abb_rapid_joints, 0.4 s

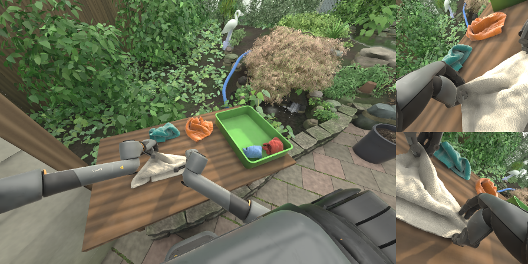R joints -1 17 -39 106 -17 -69 54, 492 -111 19, 2 1 -100, 99 -15 2, 48, tips 17 15 123, 27 79 125, 6 79 124, -15 78 121. L joints 66 49 -100 96 26 -33 76, 598 67 52, 2 0 -100, -90 44 -2, 2, tips 18 -41 122, 25 -60 124, 6 -60 124, -13 -53 121. Torso joints 706. Base. Camera 125 -26 681, 64 -23 -73, -33 -94 0
T_ROB_R: MoveAbsJ [-1.4,16.8,-38.8,105.7,-17.3,-69.3,53.7], vmax, fine, tool0;
T_ROB_R: g_MoveTo 47.6;
T_ROB_R: Set_thumb [16.5,15.3,123.5];
T_ROB_R: Set_index [26.5,79.4,124.9];
T_ROB_R: Set_middle [5.6,79.5,124.5];
T_ROB_R: Set_ring [-15.4,78.1,121.2];
T_ROB_L: MoveAbsJ [65.9,49.1,-100.1,95.6,25.9,-32.9,76.1], vmax, fine, tool0;
T_ROB_L: g_MoveTo 1.8;
T_ROB_L: Set_thumb [18.0,-41.3,121.5];
T_ROB_L: Set_index [24.6,-59.6,124.4];
T_ROB_L: Set_middle [5.6,-59.7,124.4];
T_ROB_L: Set_ring [-13.1,-53.4,121.3];
Set_torso [706.4];
Set_base [0.0,0.0,0.0];

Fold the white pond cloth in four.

T_ROB_R: MoveAbsJ [-1.6,16.9,-38.9,105.3,-17.8,-68.5,54.2], vmax, fine, tool0;
T_ROB_R: g_MoveTo 13.7;
T_ROB_R: Set_thumb [18.3,39.4,119.8];
T_ROB_R: Set_index [25.0,64.7,123.0];
T_ROB_R: Set_middle [5.6,70.5,123.6];
T_ROB_R: Set_ring [-15.1,70.1,121.2];
T_ROB_L: MoveAbsJ [66.0,49.1,-100.1,95.6,26.0,-32.9,76.1], vmax, fine, tool0;
T_ROB_L: g_MoveTo 0.0;
T_ROB_L: Set_thumb [20.0,-60.2,113.4];
T_ROB_L: Set_index [23.6,-44.8,118.7];
T_ROB_L: Set_middle [5.6,-53.5,121.7];
T_ROB_L: Set_ring [-13.3,-54.2,121.3];
